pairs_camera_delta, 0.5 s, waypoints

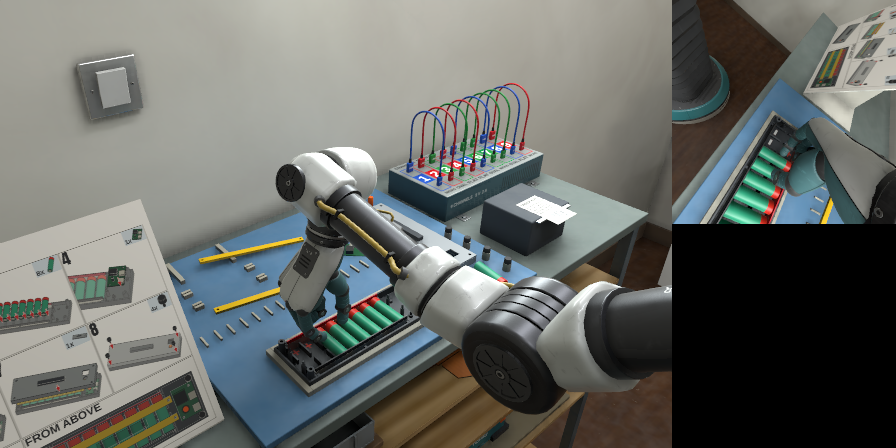R -7 144 805, 28 70 66, -74 59 -31, 12, tips 15 28 125, 15 66 125, 6 43 73, -10 40 63, -22 40 58. Base. Camera 595, -1 -86 -51

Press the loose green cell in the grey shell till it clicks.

position x=+13 y=+7 z=+14 rotation rx=-0.1 ry=+0.1 rz=-0.1 grip=-1 thumb thumb_x=+0 thumb_y=+0 thumb_z=+0 index index_x=+0 index_y=+0 index_z=+0 middle middle_x=+0 middle_y=+0 middle_z=+1 ring ring_x=+0 ring_y=+0 ring_z=+2 little little_x=+0 little_y=-1 little_z=+2
